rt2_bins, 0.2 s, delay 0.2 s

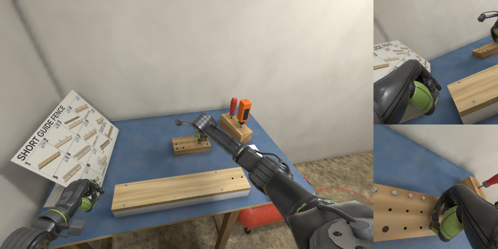R 631 -390 836, 1 0 -100, 76 -65 1, 0, tips 18 35 106, 19 53 108, 6 43 68, -10 40 61, -21 39 55. L 507 73 908, 30 -47 -83, -85 26 -46, 0, tips 21 -44 80, 17 -48 124, 6 -44 75, -10 -40 66, -22 -38 59. Base. Camera 100 -40 1448, 69 -35 -63, -45 -89 0

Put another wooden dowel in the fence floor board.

0 128 128 133 128 128 128 255 128 128 128 128 128 128 128 128 127 128 129 127 128 128 127 128 128 128 128 128 128 255 128 128 128 128 128 128 128 128 128 128 128 128 128 128 128 128 128 128
